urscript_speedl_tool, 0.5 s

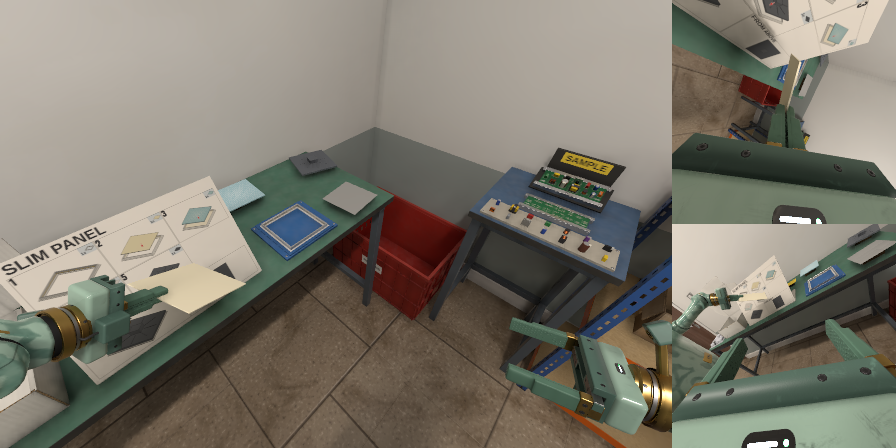R 276 416 181, -83 19 52, 55 35 76, 110. L -321 426 280, 34 53 77, 21 -85 49, 1. Base. Camera 647, 0 67 74, 100 0 0

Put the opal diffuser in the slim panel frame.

speedl(in_tool([0.000, 0.000, 0.000, 0.00, 0.00, 0.00]), a=5) # right
rq_move(0) # right
speedl(in_tool([0.000, 0.000, 0.000, 0.00, 0.00, 0.00]), a=5) # left
rq_move(255) # left
set_base([0.167, -0.122, 0.085])
